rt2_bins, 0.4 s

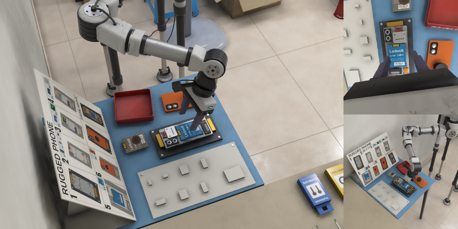R 745 -50 71, 5 -36 -93, -99 -14 0, 59. Camera 1444 -333 1126, -56 18 -81, 34 94 -2

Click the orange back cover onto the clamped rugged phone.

0 72 150 130 134 129 230 146
